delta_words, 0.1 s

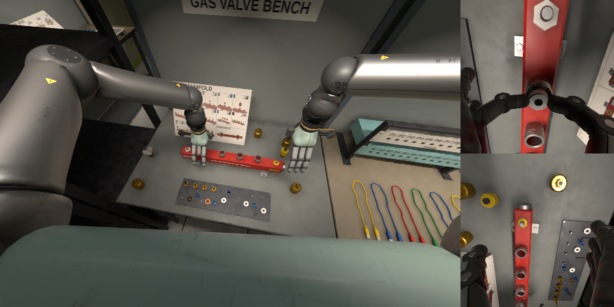R 241 508 334, 0 100 0, -3 0 -100, 126, tips 0 -75 145, 23 74 147, 0 74 147, -23 74 147. L -130 646 439, 0 100 1, 18 -1 98, 19, tips 0 21 128, 23 -82 143, 0 -16 130, -23 -82 143. Base. Head 2 57. Camera 745, 0 84 54, 100 0 0

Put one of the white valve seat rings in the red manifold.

R right 0i500500500m500500500r500500500 L down 3 close 14t500497498i500500500m500504498r500500500 B500500500
